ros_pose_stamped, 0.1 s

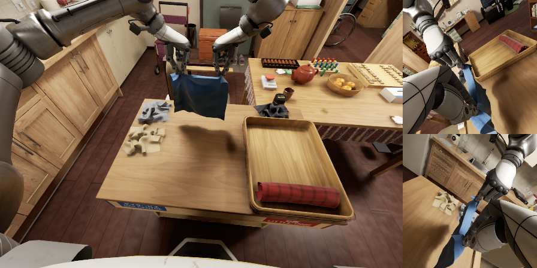R 699 -34 313, 0 0 -100, 8 100 0, 0, tips 18 47 134, 17 62 136, 7 48 67, -11 46 60. L 697 123 312, -1 0 -100, -8 100 0, 0, tips 17 -40 135, 18 -55 135, 7 -48 68, -11 -47 60. Base. Camera 134 6 637, 63 4 -78, 7 -100 0
right_pose: {position: {x: 0.6988, y: -0.0338, z: 0.3127}, orientation: {x: 0.040, y: 0.999, z: -0.001, w: 0.001}}
right_gripper: {position: 0.0000}
right_thumb: {thumb_x: 0.0179, thumb_y: 0.0467, thumb_z: 0.1343}
right_index: {index_x: 0.0175, index_y: 0.0618, index_z: 0.1360}
right_middle: {middle_x: 0.0069, middle_y: 0.0485, middle_z: 0.0674}
right_ring: {ring_x: -0.0108, ring_y: 0.0463, ring_z: 0.0604}
left_pose: {position: {x: 0.6973, y: 0.1231, z: 0.3118}, orientation: {x: 0.042, y: -0.999, z: -0.001, w: 0.003}}
left_gripper: {position: 0.0000}
left_thumb: {thumb_x: 0.0168, thumb_y: -0.0400, thumb_z: 0.1345}
left_index: {index_x: 0.0181, index_y: -0.0551, index_z: 0.1355}
left_middle: {middle_x: 0.0068, middle_y: -0.0483, middle_z: 0.0679}
left_ring: {ring_x: -0.0108, ring_y: -0.0467, ring_z: 0.0605}
base: {forward: 0.0000, left: 0.0000, turn_left: 0.000}

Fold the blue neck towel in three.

right_pose: {position: {x: 0.7213, y: -0.0405, z: 0.2986}, orientation: {x: 0.040, y: 0.999, z: -0.001, w: 0.004}}
right_gripper: {position: 0.0002}
right_thumb: {thumb_x: 0.0228, thumb_y: 0.0831, thumb_z: 0.1144}
right_index: {index_x: 0.0247, index_y: 0.0238, index_z: 0.1149}
right_ring: {ring_x: -0.0108, ring_y: 0.0457, ring_z: 0.0604}
left_pose: {position: {x: 0.7195, y: 0.1184, z: 0.2976}, orientation: {x: 0.043, y: -0.999, z: -0.002, w: 0.000}}
left_gripper: {position: 0.0004}
left_thumb: {thumb_x: 0.0217, thumb_y: -0.0787, thumb_z: 0.1147}
left_index: {index_x: 0.0259, index_y: -0.0177, index_z: 0.1125}
left_middle: {middle_x: 0.0068, middle_y: -0.0480, middle_z: 0.0686}
left_ring: {ring_x: -0.0108, ring_y: -0.0468, ring_z: 0.0605}
base: {forward: 0.0000, left: 0.0002, turn_left: 0.000}
